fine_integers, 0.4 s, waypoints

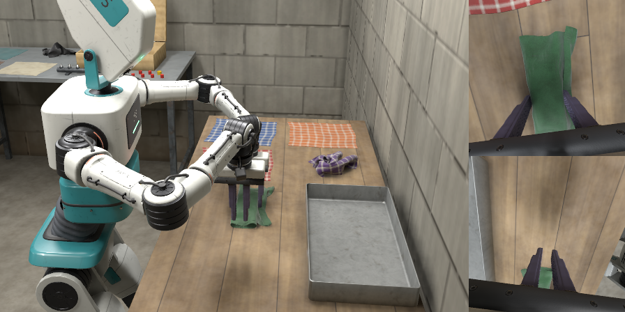R 436 -143 122, 2 17 -98, -100 10 0, 20. L 460 109 22, 0 0 -100, 100 -10 0, 69. Base. Camera 432 -1441 876, -1 91 -41, 100 1 0
43610,-14265,12183,-20206,22274,1769,2004,45968,10899,2189,23236,21120,60,6926,0,0,0

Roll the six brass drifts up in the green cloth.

43643,-14266,12157,-20208,22276,1771,2004,45815,10918,2882,23202,21165,53,6235,-11,0,1
